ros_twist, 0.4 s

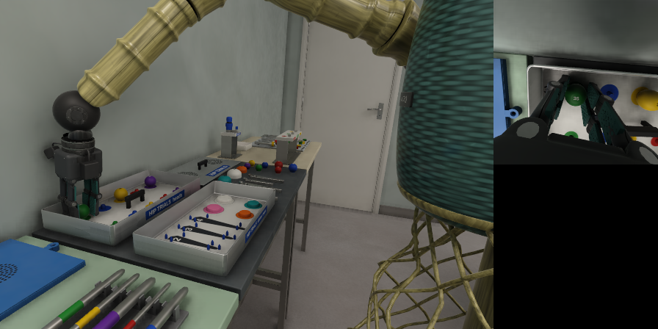R 892 70 36, 13 -5 -99, -35 -94 0, 33. Base. Camera 403 613 320, 17 -95 -25, -98 -18 4

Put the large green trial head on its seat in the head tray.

twist: {linear: {x: 0.000, y: 0.000, z: 0.000}, angular: {x: 0.00, y: 0.00, z: 0.01}}
gripper: {position: 0.048}
cmd_vel: {linear: {x: 0.000, y: 0.000}, angular: {z: 0.000}}
